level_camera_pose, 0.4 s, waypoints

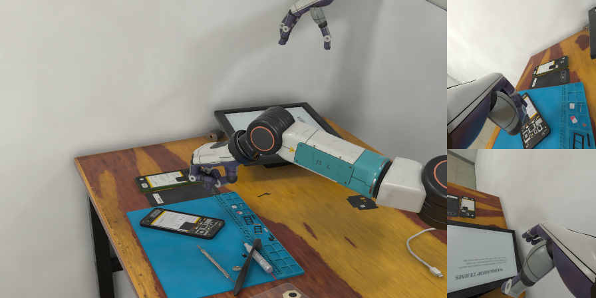R 186 417 1651, 0 100 0, -91 0 40, 93, tips 15 -10 122, 21 103 119, 4 105 123, -13 105 119, -28 101 98. L -44 610 1252, -21 96 16, 82 26 -51, 0, tips 22 -45 80, 18 -50 119, 6 -37 86, -9 -31 78, -20 -32 71. Camera 692, -1 39 92, 100 2 0
R546604663500600500409500540093t500500500i500500500m500500500r500500500l500500500 L489652563479596516582526449000t500500500i500500500m500500500r500500500l500500500

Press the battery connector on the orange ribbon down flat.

L486656563475595516581530450000
